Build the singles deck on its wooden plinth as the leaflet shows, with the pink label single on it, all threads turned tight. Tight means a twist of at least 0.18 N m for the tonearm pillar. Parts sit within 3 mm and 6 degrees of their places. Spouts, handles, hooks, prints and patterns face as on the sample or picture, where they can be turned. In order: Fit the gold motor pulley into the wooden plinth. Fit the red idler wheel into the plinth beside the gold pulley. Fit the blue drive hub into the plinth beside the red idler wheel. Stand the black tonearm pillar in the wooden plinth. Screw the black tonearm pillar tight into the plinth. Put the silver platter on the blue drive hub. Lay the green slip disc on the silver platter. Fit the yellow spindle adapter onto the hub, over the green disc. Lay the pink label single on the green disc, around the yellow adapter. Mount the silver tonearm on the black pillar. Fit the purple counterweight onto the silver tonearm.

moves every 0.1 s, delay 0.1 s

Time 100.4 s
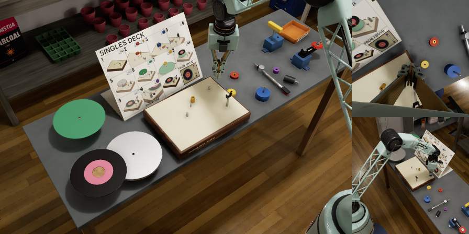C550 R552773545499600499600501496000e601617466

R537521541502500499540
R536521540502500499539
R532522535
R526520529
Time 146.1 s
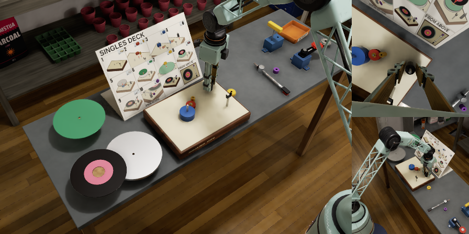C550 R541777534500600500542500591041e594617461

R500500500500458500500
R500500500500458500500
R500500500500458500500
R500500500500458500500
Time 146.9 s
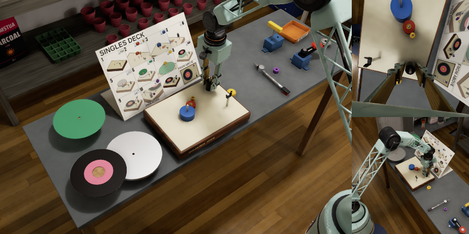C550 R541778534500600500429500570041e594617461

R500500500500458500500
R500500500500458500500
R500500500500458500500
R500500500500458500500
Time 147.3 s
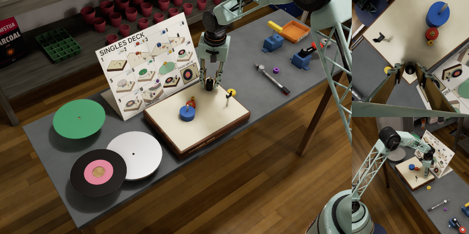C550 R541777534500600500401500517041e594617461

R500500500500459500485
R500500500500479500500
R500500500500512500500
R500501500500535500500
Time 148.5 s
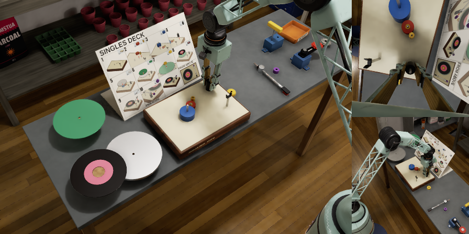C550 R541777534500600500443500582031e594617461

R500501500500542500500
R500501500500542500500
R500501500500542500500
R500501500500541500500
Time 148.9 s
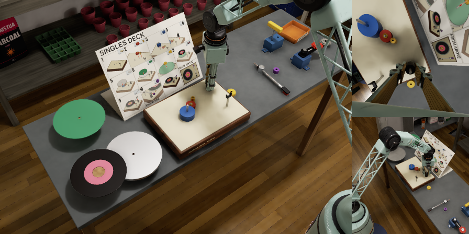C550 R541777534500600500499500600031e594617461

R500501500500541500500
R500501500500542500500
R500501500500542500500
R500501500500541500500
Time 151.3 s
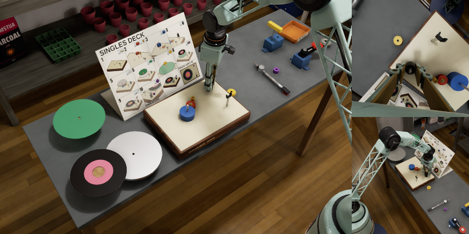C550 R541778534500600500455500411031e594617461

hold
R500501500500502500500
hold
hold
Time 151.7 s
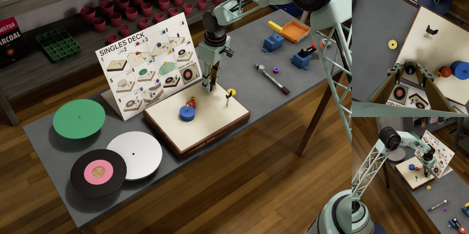C550 R541778534500600500440500420041e594617461

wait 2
R500500500500483500500
R499500500500466500500
R499500500500458500500
R500500500500458500500
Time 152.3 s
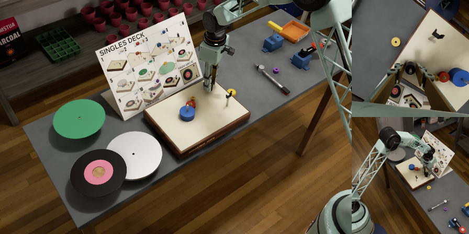C550 R541778534500600500460500408041e594617461

R501500500500458500500
R500500500500458500500
R500500500500459500500
R500500500500458500500
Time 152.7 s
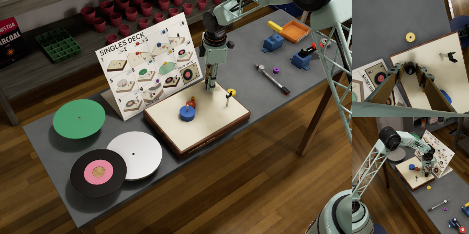C550 R541778534500600500519500402041e594617461

R500500500500458500500
R500500500500458500500
R500500500500459500500
R500500500500459500500
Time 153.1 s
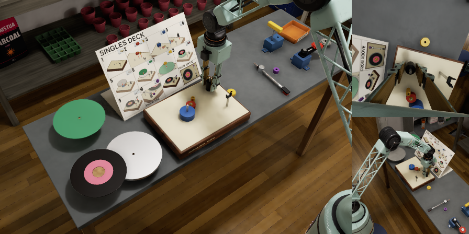C550 R541778534500600500572500430041e594617461

R500500500500458500500
R500500500500458500500
R500500500500459500500
R500500500500459500500
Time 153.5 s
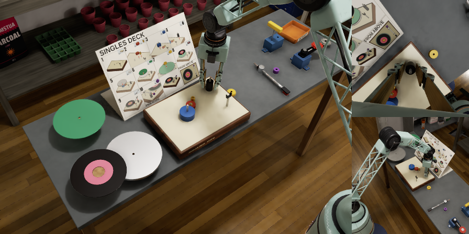C550 R541778534500600500599500484041e594617461

R500500500500458500500
R500500500500458500500
R500500500500458500500
R500500500500459499500
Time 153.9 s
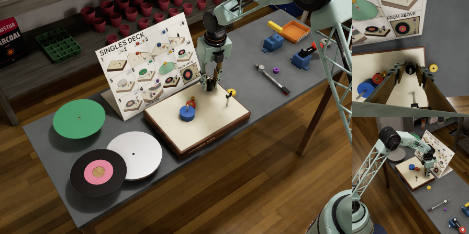C550 R541778534500600500590500543041e594617461

R500500500500459500500
R500500500500458500500
R501500500500458500500
R500500500500459500500
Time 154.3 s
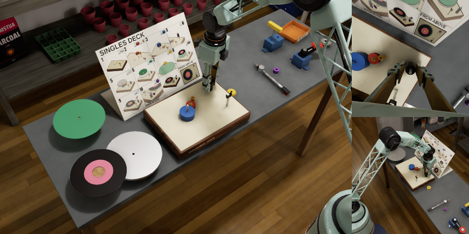C550 R541778534500600500550500587041e594617461

R500500500500459500500
R500500500500458500500
R500500500500458500500
R500500500500458500500
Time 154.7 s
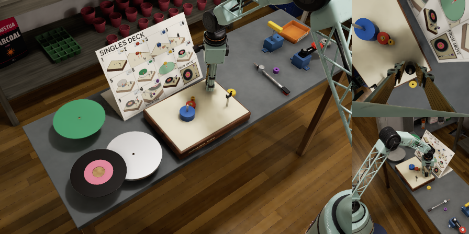C550 R541778534500600500492500600041e594617461

R500500500500458500500
R500500500500459500500
R500500500500459500500
R500500500500476500485
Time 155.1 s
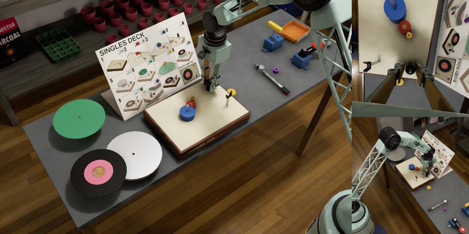C550 R541778534500600500437500577041e594617461

R500500500500508500500
R500500500500533500500
R500500500500541500500
R500500500500542500500
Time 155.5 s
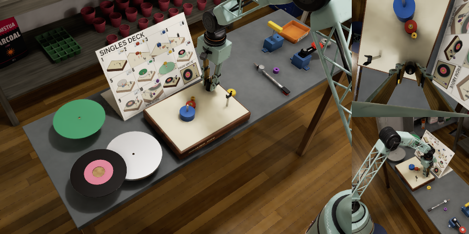C550 R541778534500600500437500577033e594617461

R500500500500541500500
R500500500500541500493
R500500500500541500504
R500500500500541500500
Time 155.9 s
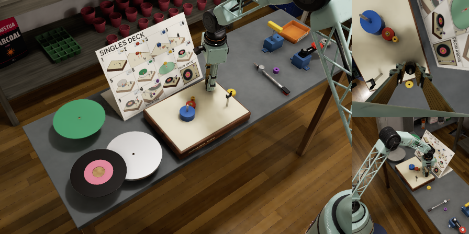C550 R541778534500600500491500600031e594617461

R500500500500541500500
R500500500500541500500
R500500500500541500500
R500500500500541500500
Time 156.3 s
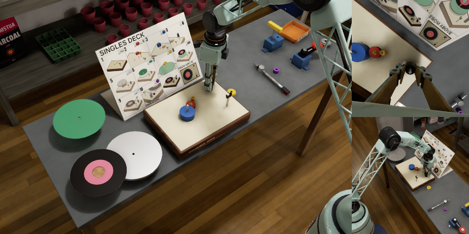C550 R541778534500600500549500587031e594617461

R500500500500541500500
R500500500500541500500
R500500500500541500500
R500500500500541500500
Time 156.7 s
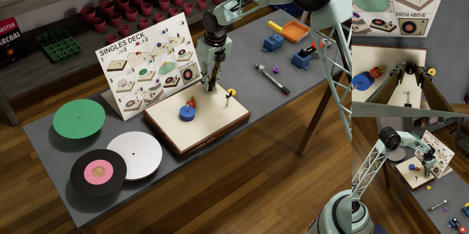C550 R541778534500600500589500545031e594617461

R500500500500541500500
R500500500500541500500
R500500500500541500500
R500500500500541500500
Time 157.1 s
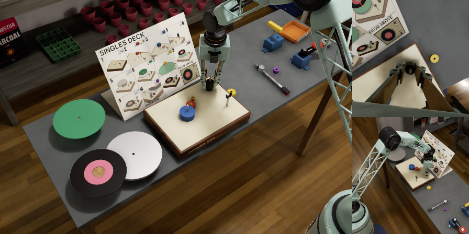C550 R541778534500600500599500487031e594617461

R500500500500541500500
R500500500500541500500
R500500500500541500500
R500500500500541500500
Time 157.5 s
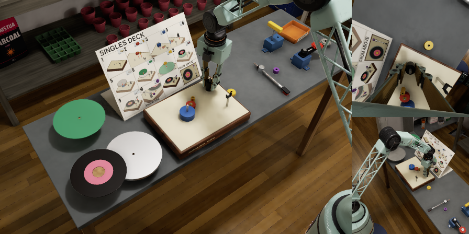C550 R541778534500600500575500434031e594617461

R500500500500541500500
R500500500500541500500
R500500500500541500500
R500500500500533500500
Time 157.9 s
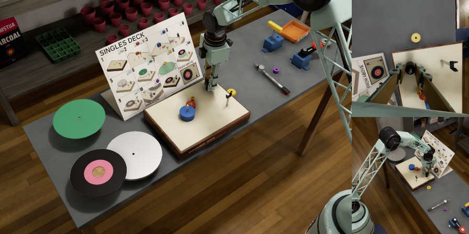C550 R541778534500600500525500403031e594617461

R500500500500517500500
hold
hold
R500500500500500500510
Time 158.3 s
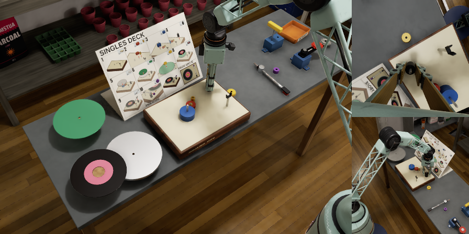C550 R541778534500600500495500400031e594617461

R500500500500500500509
hold
hold
R500501500500497500500
R500500500500483500500
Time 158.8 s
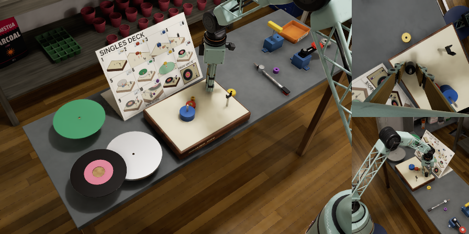C550 R541778534500600500495500400041e594617461

R500500500500467500500
R500500500500459500500
R500500500500457500500
R500500500500457500500
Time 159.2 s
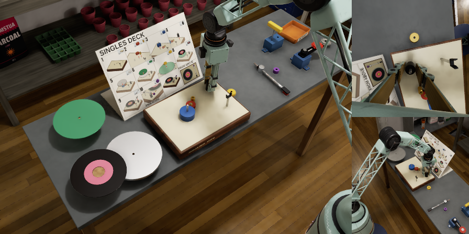C550 R541778534500600500534500406041e594617461

R500500500500457500500
R500500500500458500500
R500500500500458500500
R500500500500458500500
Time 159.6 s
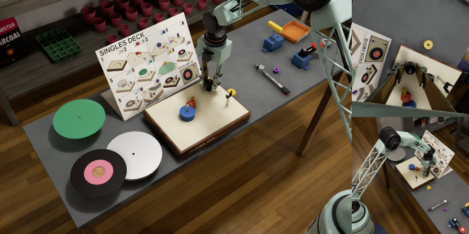C550 R541778534500600500582500443041e594617461

R500500500500458500500
R500500500500457500500
R500500500500457499500
R500500500500458499500
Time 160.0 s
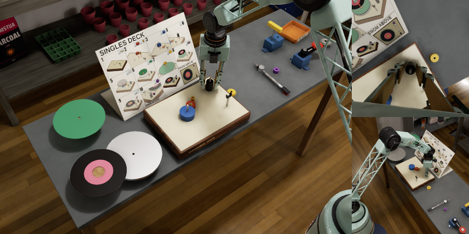C550 R541778534500600500600500501041e594617461

R499500500500458500500
R500500500500458500500
R500500500500458500500
R500500500500458500500
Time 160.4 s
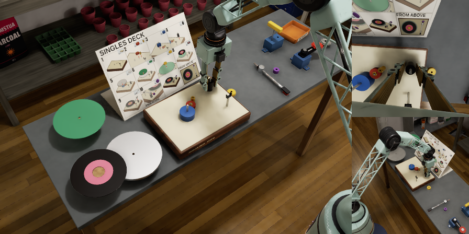C550 R541778534500600500581500558041e593617461

R500500500500457500500
R500500500500457500500
R500500500500458500500
R500500500500458500500
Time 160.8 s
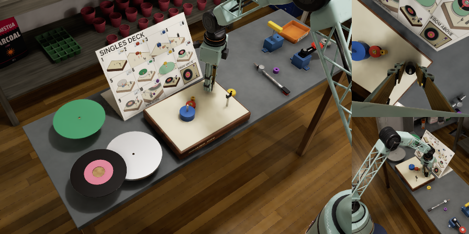C550 R540778534500600500533500595041e593617461

R500500500500458500500
R500500500500461500477
R500500500500488500500
R500500500500519500500
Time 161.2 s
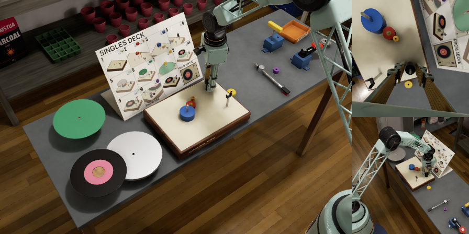C550 R540778534500600500474500597041e593617461

R500500500500538500500
R500500500500542500500
R500500500500541500500
R500500500500541500500
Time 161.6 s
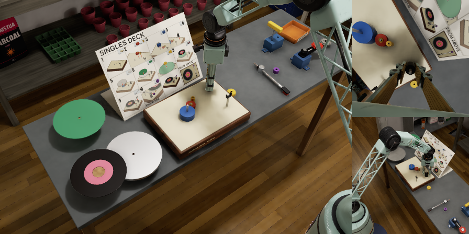C550 R541778534500600500514500599031e593617461

R500500500500541500500
R500500500500541500500
R500500500500540500500
R500500500500540500500
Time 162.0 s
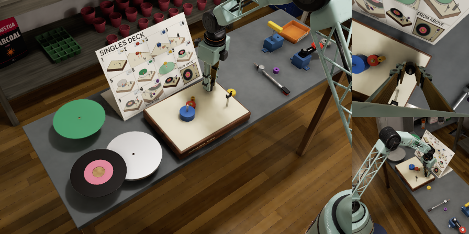C550 R541778534500600500567500574031e593617461

R500500500500541500500
R500500500500542500500
R500500500500541500500
R500500499500543500500
